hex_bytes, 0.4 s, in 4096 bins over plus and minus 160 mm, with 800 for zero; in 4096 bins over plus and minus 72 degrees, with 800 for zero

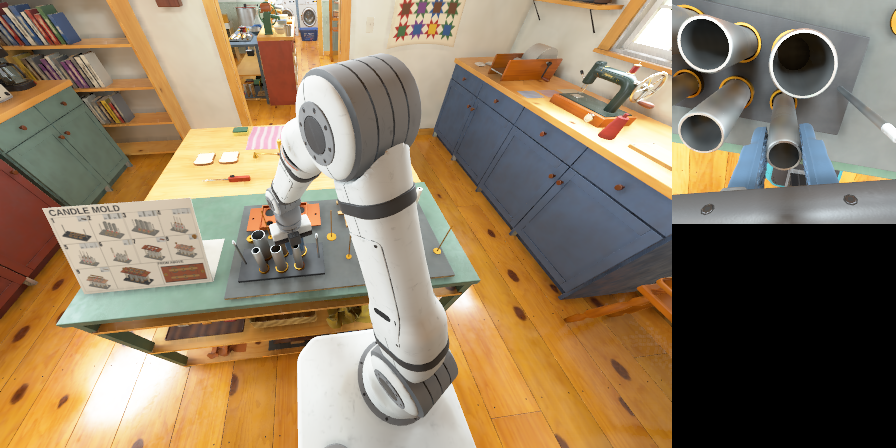R -130 604 420, 0 100 1, 92 0 39, 26. Base. Head -7 49. Camera 739, 0 75 66, 100 0 0

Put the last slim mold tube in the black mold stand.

8027FE868800800800DBA800800800800800
